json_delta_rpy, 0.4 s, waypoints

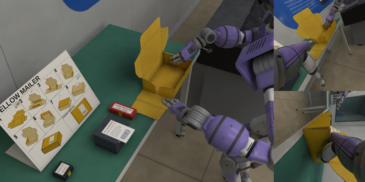R 529 -85 837, 77 9 -63, -7 100 5, 4, tips 12 39 122, 21 57 124, 5 58 125, -13 58 121. L 328 331 876, 13 -12 -98, -75 64 -18, 96, tips 4 12 121, 27 -143 97, 4 -153 102, -18 -147 95. Base. Camera 89 1122 1821, 35 -63 -69, -88 -48 -1

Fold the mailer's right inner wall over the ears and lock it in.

{"right": {"position": {"x": 0.1, "y": -0.9, "z": -14.1}, "rotation": {"roll": -0.6, "pitch": 0.6, "yaw": 0.2}, "grip": 0.00, "thumb": {"thumb_x": 5.7, "thumb_y": 22.0, "thumb_z": -9.1}, "index": {"index_x": -0.8, "index_y": -12.1, "index_z": -5.0}, "middle": {"middle_x": -0.1, "middle_y": -6.0, "middle_z": -3.0}, "ring": {"ring_x": 1.0, "ring_y": -3.0, "ring_z": -1.0}}, "left": {"position": {"x": 1.7, "y": -0.2, "z": -0.5}, "rotation": {"roll": 0.0, "pitch": 0.1, "yaw": 0.0}, "thumb": {"thumb_x": -0.1, "thumb_y": -0.3, "thumb_z": 0.1}, "index": {"index_x": 0.1, "index_y": 0.0, "index_z": 0.0}, "middle": {"middle_x": -0.1, "middle_y": 0.0, "middle_z": 0.0}, "ring": {"ring_x": 0.1, "ring_y": -0.2, "ring_z": 0.0}}, "base": {"forward": 0.0, "left": 0.1, "turn_left": 0.0}}
